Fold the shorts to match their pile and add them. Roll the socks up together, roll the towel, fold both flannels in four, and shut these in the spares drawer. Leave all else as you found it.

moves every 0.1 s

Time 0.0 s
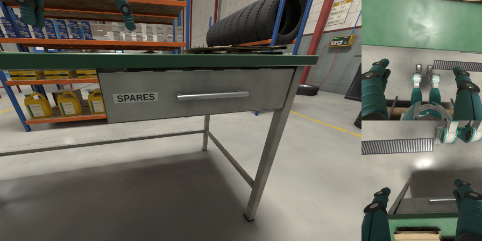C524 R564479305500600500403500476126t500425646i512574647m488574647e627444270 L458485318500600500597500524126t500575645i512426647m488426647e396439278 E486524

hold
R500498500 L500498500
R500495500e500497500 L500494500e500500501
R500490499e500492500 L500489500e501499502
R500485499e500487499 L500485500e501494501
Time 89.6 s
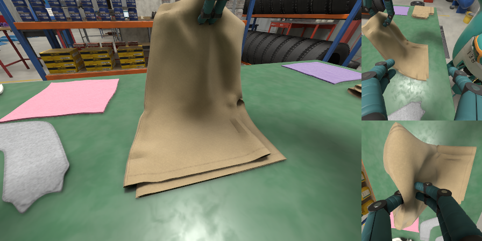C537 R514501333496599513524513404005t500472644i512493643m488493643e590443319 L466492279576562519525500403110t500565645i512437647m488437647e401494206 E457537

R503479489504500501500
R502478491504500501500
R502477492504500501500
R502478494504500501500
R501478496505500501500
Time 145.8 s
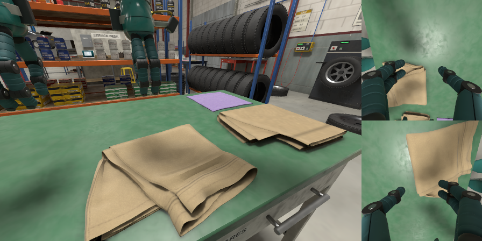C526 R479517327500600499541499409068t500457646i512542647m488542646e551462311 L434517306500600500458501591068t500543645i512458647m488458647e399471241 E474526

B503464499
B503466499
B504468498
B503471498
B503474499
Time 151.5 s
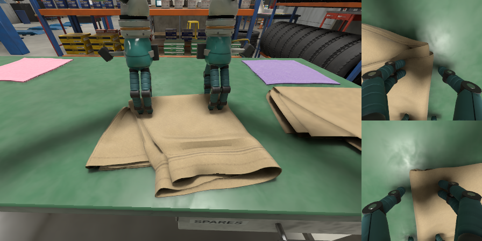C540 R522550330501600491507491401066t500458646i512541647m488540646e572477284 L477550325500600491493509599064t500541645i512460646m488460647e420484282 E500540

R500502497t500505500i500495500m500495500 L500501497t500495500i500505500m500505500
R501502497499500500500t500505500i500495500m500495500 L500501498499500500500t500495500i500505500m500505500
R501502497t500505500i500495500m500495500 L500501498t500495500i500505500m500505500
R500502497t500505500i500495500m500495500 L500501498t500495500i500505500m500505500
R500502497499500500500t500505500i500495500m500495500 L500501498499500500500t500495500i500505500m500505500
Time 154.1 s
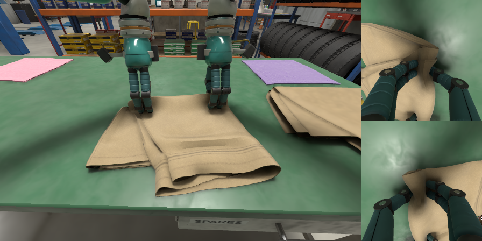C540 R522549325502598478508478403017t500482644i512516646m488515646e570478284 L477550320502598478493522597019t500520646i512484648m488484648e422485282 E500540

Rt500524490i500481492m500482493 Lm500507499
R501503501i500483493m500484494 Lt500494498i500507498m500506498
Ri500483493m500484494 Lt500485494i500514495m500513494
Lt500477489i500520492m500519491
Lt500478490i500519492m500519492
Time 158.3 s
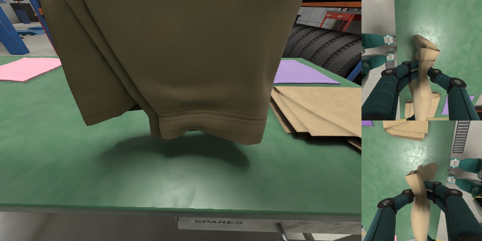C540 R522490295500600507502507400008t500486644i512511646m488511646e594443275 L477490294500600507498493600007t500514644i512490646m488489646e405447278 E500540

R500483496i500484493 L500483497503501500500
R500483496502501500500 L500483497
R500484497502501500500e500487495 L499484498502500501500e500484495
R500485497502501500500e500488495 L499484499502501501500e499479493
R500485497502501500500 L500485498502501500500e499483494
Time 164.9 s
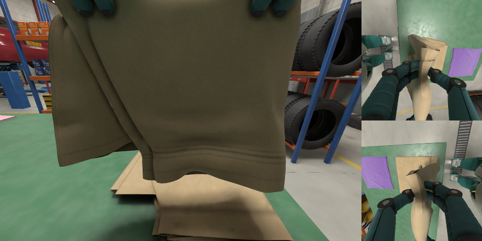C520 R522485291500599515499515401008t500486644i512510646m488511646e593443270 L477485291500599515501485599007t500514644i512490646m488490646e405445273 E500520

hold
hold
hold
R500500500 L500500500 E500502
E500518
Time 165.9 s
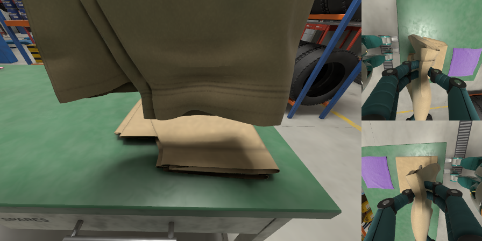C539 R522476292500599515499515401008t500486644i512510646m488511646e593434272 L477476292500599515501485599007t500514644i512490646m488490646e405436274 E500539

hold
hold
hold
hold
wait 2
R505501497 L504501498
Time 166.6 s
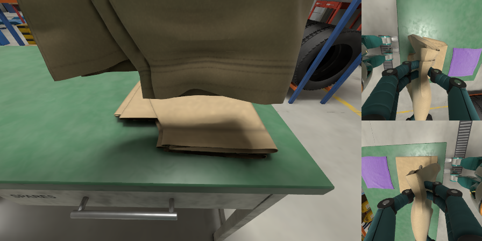C543 R522474293500599515499515401008t500486644i512510646m488511646e593433272 L477474293500599515501485599007t500514644i512490646m488490646e406434275 E500543

R509502494499501500500 L509502496499501500500
R511503492498501500500 L511503495498501500500
R511504492498501500500 L511504495498501500500
R510505494498502500500 L509505495498502500500
R509506495 L508506496
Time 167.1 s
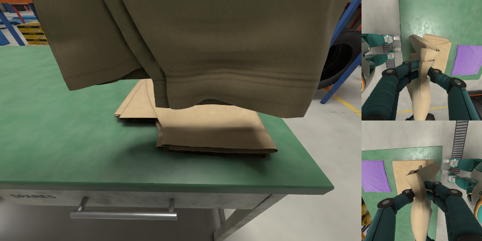C543 R527476289500599512497512401008t500486644i512510646m488511646e598434270 L483476290500599512503488599007t500514644i512490646m488490646e410435277 E500543

R506507496498501500500 L506508498498501500500
R504508498498501500500 L503509499498501500500
R502510499498501500500 L501510500498501500500
R500512500498500500500 L500512500498501500500
R500515501497500500500 L500514501498500500500
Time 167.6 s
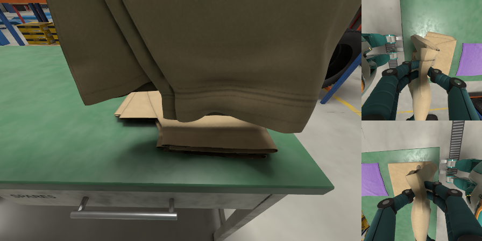C543 R529482288500600509496509400008t500486644i512510646m488511646e601437270 L485482290500600508505492600007t500514644i512490646m488490646e411438279 E500543

R500516502 L500516501498500500500
R500515502498500500500 L500516502498500500500
R500514502498500500500 L500514502498500500500
R500513503498500500500 L499513503498500500500
R500513504498500500500 L499513504498500500500
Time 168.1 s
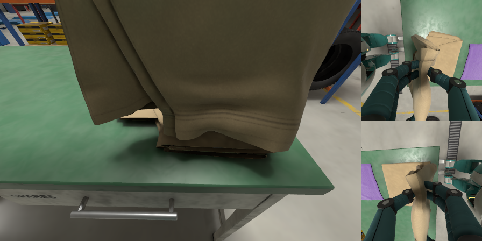C543 R529490289500600504496504400008t500486644i512511646m488512646e601442271 L484490291500600504504496600007t500514644i512490646m488490646e411443280 E500543

R500513505 L500513505
R501513506499500500500 L500513506499500500500
R501512507e500504501 L500512507499500500500
R500512508499500500500 L500512508499500500500
R500511509498500500500 L500512509498500500500
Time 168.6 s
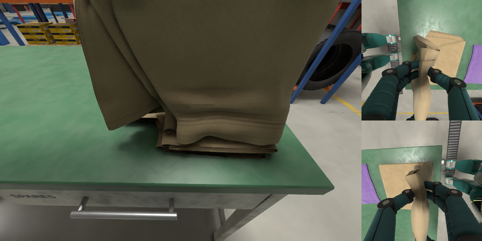C543 R529497293500600502496502400008t500486644i512511646m488512646e600446272 L485497294500600502504498600007t500514644i512490646m488490646e411448281 E500543

R500512509 L500511510
R501511511499501500500 L500510511499500500500
R501510511499501500500 L500510511499500500500
R500510512499500500500 L501510511499500500500
R500509512499500500500 L501510512499500500500
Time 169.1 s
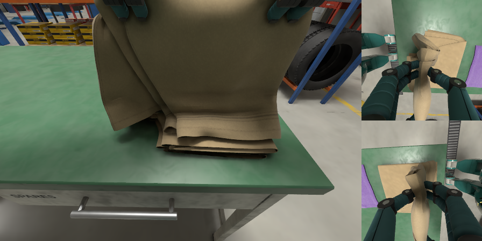C543 R530503299500600499496499400008t500487644i512511646m488512646e599450274 L485503300500600499504501600007t500514644i512490646m488490646e413452282 E500543

R501509513499500500500 L500509513499500500500
R501508513499500500500 L500508513499500500500
R500508513499500500500 L500508513499500500500
R500507513499500500500 L500507513499500500500
R501506512 L500506513499501500500
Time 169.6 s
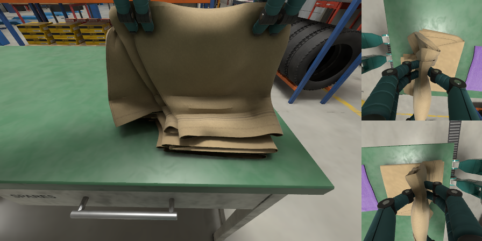C543 R530508306500600496496496400008t500487644i512511646m488512646e596453276 L485508308500600497504503600007t500514644i512490646m488490646e415455283 E500543

R501505512499500500500 L500506512499501500500
R501505512 L500505512499500500500
R501505511 L500504511
R500503506 L500503506
hold
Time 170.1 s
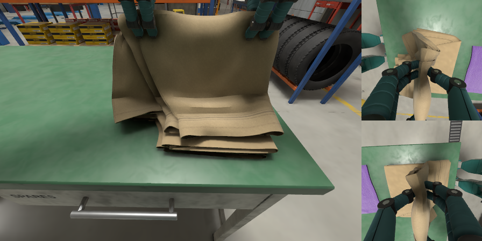C543 R530511311500600495496495400008t500487644i512511646m488512646e594455277 L485511313500600495505505600007t500514644i512490646m488490646e418456284 E500543

L500499500
hold
hold
L500500500
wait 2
R500502503499500500500 L500503502499500500500
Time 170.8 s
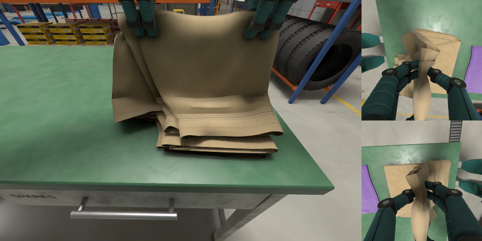C543 R530511311500600496496496400008t500487644i512511646m488512646e594455277 L485510313500600495505505600007t500514644i512490646m488490646e418456284 E500543

R500505506498500500500 L500505505
R500507507 L500507507498500500500
R500507507499500500500 L499507508
R499508507498500501500 L499508508499500500500
R499508508 L500508508498500500500
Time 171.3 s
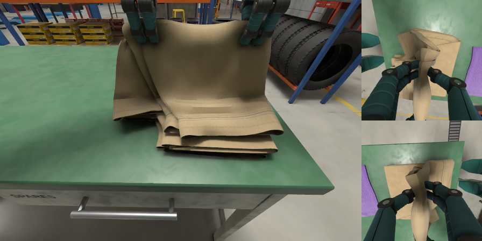C543 R530514315500600492496492400008t500487644i512511646m488512646e592458279 L485514317500600493504507600007t500514644i512490646m488490646e420459285 E500543

R500508509499500500500 L500509508498500500500
R500509509498500500500e493502503 L499509509498500500500
R500510509498500500500 L499509509
R500509509498500500500 L500509509499500500500
R500510509 L500510509498500500500
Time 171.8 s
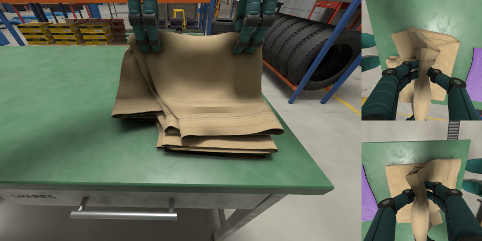C543 R530519320499599488496488401008t500487644i512511646m488512646e588460280 L485519322500599489504511599007t500514644i512490646m488490646e424462286 E500543

R500510510498500500500 L500511509498500500500
R500510510498500500500 L500511510498500500500
R499510509498501500500i500483492 L500510510498500500500
R499510510 L500510509498500500500
R500511510498500500500 L500510509498500500500
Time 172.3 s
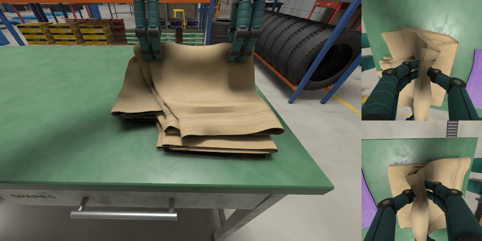C543 R530525325499599485495485401007t500487644i512511646m488512646e583464282 L485525327500599485504515599007t500514644i512490646m488489646e429465287 E500543

R500511509 L500510510498500500500
R500510509498500500500t500519491 L500511510
R500510509 L500511509499500500500
R500510509499500500500 L500510509498501500500
R500510509499500500500 L500509509
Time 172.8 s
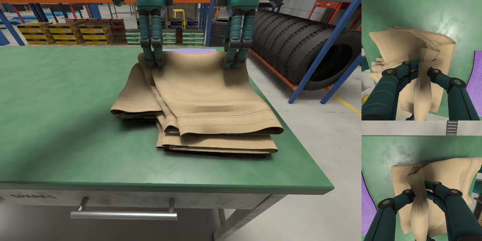C543 R530531330499598481496481402007t500487644i512511646m488512646e577468284 L485531332500598481505519598007t500514644i512490646m488489646e437468287 E500543

R500510508499500500500 L500509508499500501500
R500510507499500500500 L500510508
R500509507499500500500 L500509508
R500508507 L500508507499500500500
R500508507499500500500 L500508506
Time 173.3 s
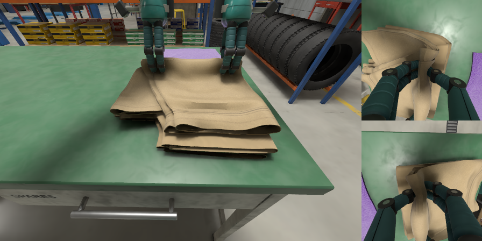C543 R530536335499598479496479402007t500487644i512511646m488512646e571471285 L485536337499598479504521598007t500514644i512490647m488489646e445471287 E500543

R501508507 L501508506
R500508506 L500507506
L500504504499500500500
hold
hold
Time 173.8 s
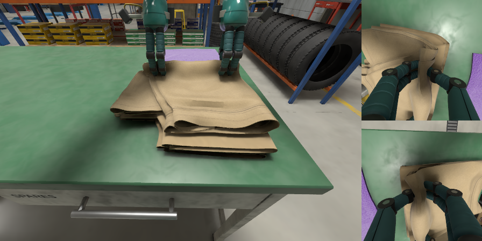C543 R530538337499598478496478402008t500487644i512511646m488512646e566472285 L485539339500598478504522597007t500514644i512490647m488489646e452473286 E500543

hold
R500502502t500515493i500488495m500487495 L500499502t500485493i500513494m500512495
R500500503t500496500i500507500m500506500 L500497503501500500500t500504500i500493499m500493500
R500499503501500500500t500473502i500524502m500528501 L500496503t500527502i500473501m500476502
R500498503t500467502i500530502m500535501 L499496503501500500500t500531503i500466501m500469502
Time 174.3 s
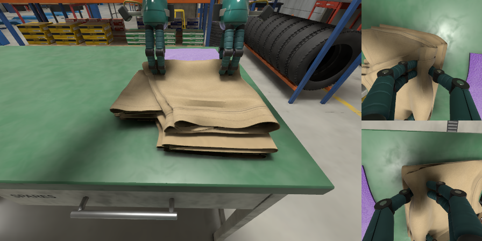C543 R530537338499598479496479402033t500474646i512522647m488525647e566472285 L485538340499598479504521598031t500526645i512477647m488478647e452472286 E500543

R500497502502500500500t500465500i500531500m500535499 L500496502501500500500t500535500i500469500m500472500
R500497502t500482499i500522499m500518499 L500496502501500500500t500518500i500481499m500479499
R500498502501500500500t500494499i500511498m500506499 L500498502501500500500t500507499m500489499
R499499503501500500500i500504499 L500499503502500500500
R499499503502500500500m500499500 L500500503i500499500
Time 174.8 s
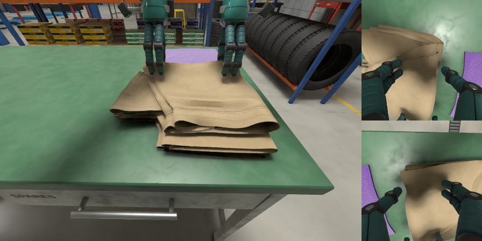C543 R530536339499598481496481402081t500450645i512548646m488549646e566471285 L485536341499598482504518598080t500549645i512452647m488452647e451471286 E500543

R500499503 L500499503502500500500
R501499503502500500500 L500499502
R500499502 L499499503501500500500
R500499503502500500500 L500500503502500500500
R499500503 L501500503
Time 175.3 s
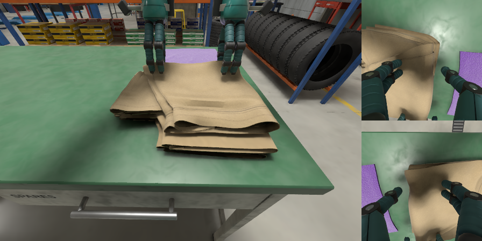C543 R530536341499599485496485401081t500451645i512548646m488549646e567470285 L485536343499599485504515599079t500549645i512452647m488452647e451470286 E500543

R500500503501500500500 L500500503501500500500
R500500503502500500500 L501499503502500500500
R500499503 L500499503502500500500
R500499503501500500500 L499500503
R500500504502500500500 L500500504502500500500
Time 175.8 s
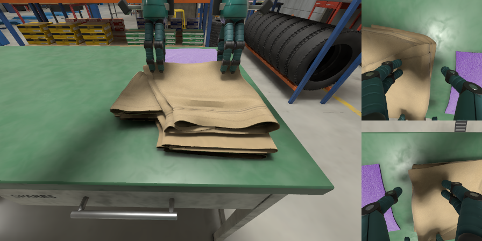C543 R530535343499599487496487401081t500451645i512548646m488549646e566470285 L485535345499599487504513599079t500549645i512452647m488452647e451470286 E500543

R499500504 L501500504
R500500504502500499500 L500500504502500500500
R500500503 L500500503
R500500502 L499500502
hold
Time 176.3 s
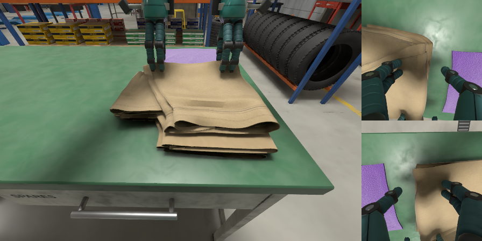C543 R530535344500599490496490401081t500451645i512548646m488549646e566470286 L485535346499599490504510599079t500549645i512452647m488452647e452470286 E500543

hold
hold
R500493500501500500500 L500493500501500500500
R500486500502500500500e509489500 L500485500502500500500
R500481500502500500500e509486499 L500481500502500500500
R501482499502500500500e508488499 L499482499502500500500
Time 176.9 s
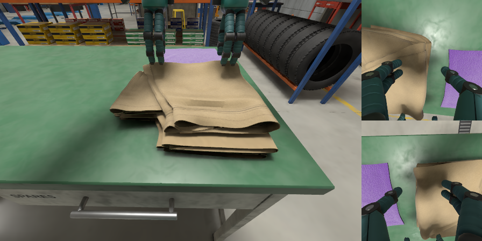C543 R530530344500600492496492400081t500451645i512548646m488549646e568466286 L485530346499600492505508600079t500549645i512452647m488452647e448467287 E500543

R500481500502500500500 L500481500502500499500
R500481500502500500500 L500481500502500499500
R500482499 L498482499502499500500
R502481498501500500500 L497481498
R503480496501499500500 L496480496
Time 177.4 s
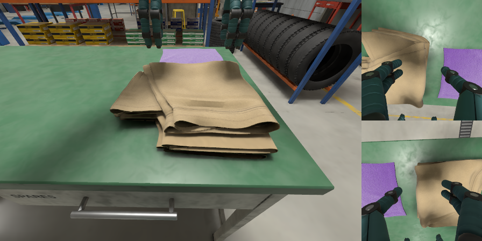C543 R530519344500600496496496400081t500451645i512548646m488549646e572460285 L484519346500600496504504600079t500549645i512452647m488452647e441461287 E500543

R504481495501499500500 L494480494501499500500
R506481494 L492481492
R506481492501499500500 L490482491500499500500
R507482491 L488482490500499500500
R509483490500499500500 L486483488501499500500
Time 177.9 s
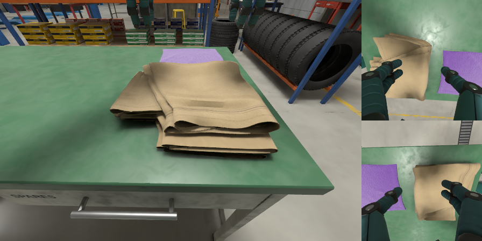C543 R533509340500600498498498400081t500451645i512548646m488549646e579455283 L480509341500600497502503600079t500549645i512452647m488452647e431455287 E500543

R509484489500499500500 L485484487
R510485488501499500500 L485484486
R510486488e517489493 L484485485500499500500
R510487488 L483487485501499500500
R510488488500499500500 L483489485
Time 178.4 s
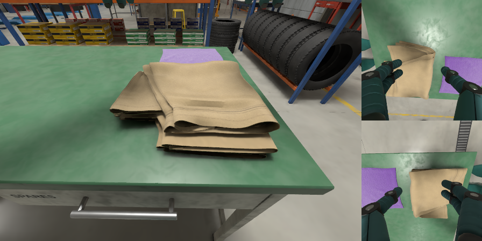C543 R539500333500600499499499400081t500451645i512548646m488549646e588450280 L471500334500600500501500600079t500549645i512452647m488452647e416450283 E500543

R510490487 L484490486500499500500
R510491488 L485491487
R509493490500499500500 L486493488
R506497494 L491496492500500500500
R502499498500500500500
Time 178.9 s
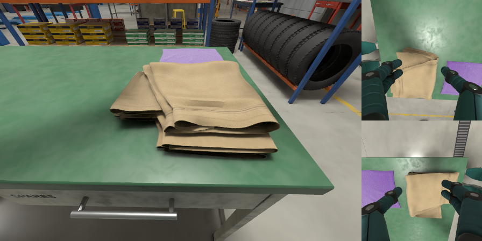C543 R543496328500600500501500400081t500451645i512548646m488549646e595448276 L463496327500600500500500600079t500549645i512452647m488452647e407448279 E500543

R500500500
hold
hold
B500501500
B500502500
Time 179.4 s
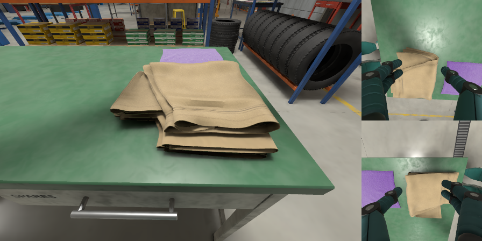C543 R543496328500600500501500400081t500451645i512548646m488549646e595448276 L463496327500600500500500600079t500549645i512452647m488452647e407448279 E500543

B500503500
B500504500
B500506500
B501507500
B501508500
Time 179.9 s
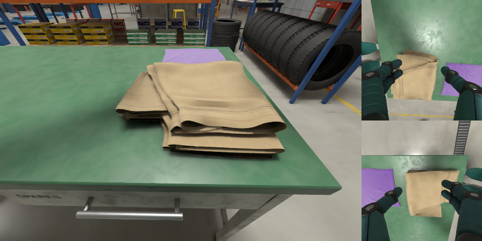C543 R543496328500600500501500400081t500451645i512548646m488549646e595448276 L463496327500600500500500600079t500549645i512452647m488452647e407448279 E500543

B500509500
B500511500
B500512500
B501513500
B501514500
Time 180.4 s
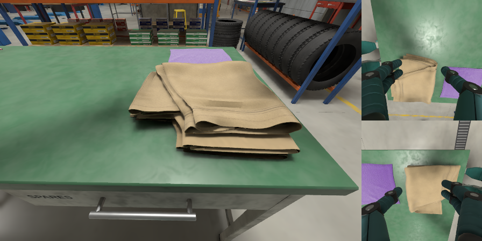C543 R543496328500600500501500400081t500451645i512548646m488549646e596448276 L463496327500600500500500600079t500549645i512452647m488452647e407448279 E500543

B501516500
B500517500
B500518500
B501519500
B501520499
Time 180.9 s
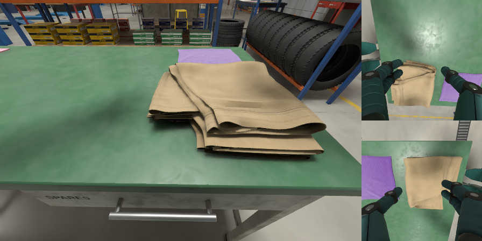C543 R543496328500600500501500400081t500451645i512548646m488549646e596448276 L463496327500600500500500600079t500549645i512452647m488452647e408448279 E500543

B501521499
B501522500
B501523500
L500500500 B501524500
B501525500
